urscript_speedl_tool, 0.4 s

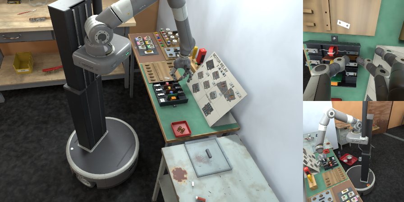R 275 996 1197, -2 100 0, 96 2 26, 18, tips 0 -23 176, 30 67 178, 0 18 178, -30 67 178. Base. Camera 1081, 6 72 69, 100 -9 0

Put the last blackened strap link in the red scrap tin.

speedl(in_tool([-0.222, -0.060, -0.021, -0.01, 0.00, -0.46]), a=5)
rq_move(250)
set_thumb([0.000, 0.003, 0.001])
set_index([0.000, 0.000, 0.000])
set_middle([0.000, -0.006, 0.000])
set_ring([0.000, 0.000, 0.000])
set_base([0.000, 0.000, 0.000])
